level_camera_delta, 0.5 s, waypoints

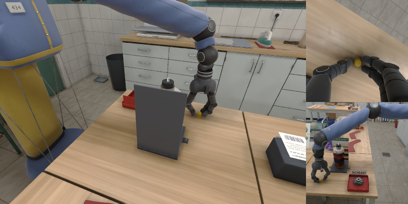R 222 435 596, 5 100 0, 99 -5 9, 26, tips 0 -25 177, 15 23 178, -15 23 178. Camera 460, 1 54 84, 100 -1 0

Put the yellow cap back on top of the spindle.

R500504499500500500474t500516497i500486498m500487498
